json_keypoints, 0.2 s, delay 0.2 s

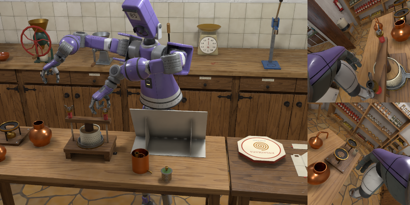R 429 -424 1164, -1 -2 -100, 56 -83 1, 54, tips 15 12 124, 24 81 126, 6 81 125, -10 40 66. L 468 6 1111, 0 -1 -100, -91 42 0, 66, tips 25 0 124, 24 -81 125, 6 -81 125, -10 -40 66. Base. Camera 1653 1230 1959, -72 -54 -43, -59 81 -2
{"right": {"points": [429.9, -421.9, 1283.9, 408.6, -393.8, 1163.5, 450.0, -454.5, 1164.4], "thumb": [15.1, 12.4, 124.2], "index": [23.9, 80.8, 125.8], "middle": [6.3, 81.0, 125.4], "ring": [-10.2, 40.1, 66.0]}, "left": {"points": [468.3, 6.8, 1231.1, 428.8, 24.2, 1111.1, 507.2, -12.4, 1111.2], "thumb": [25.2, 0.5, 123.7], "index": [24.1, -81.1, 125.4], "middle": [6.1, -80.9, 125.3], "ring": [-9.9, -40.3, 66.0]}, "base": [0.0, 0.0, 0.000]}

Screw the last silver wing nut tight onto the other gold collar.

{"right": {"points": [433.4, -421.1, 1282.9, 411.7, -393.0, 1162.5, 453.2, -453.8, 1163.3], "thumb": [15.0, 12.4, 124.1], "index": [23.9, 81.0, 125.8], "middle": [6.3, 81.1, 125.4], "ring": [-10.2, 40.1, 66.1]}, "left": {"points": [480.1, 9.0, 1231.1, 448.9, 23.9, 1110.8, 512.9, -6.5, 1111.4], "thumb": [3.3, -36.3, 118.8], "index": [24.1, -81.2, 125.4], "middle": [5.5, -81.2, 125.2], "ring": [-9.9, -40.3, 66.1]}, "base": [0.1, 0.0, 0.000]}
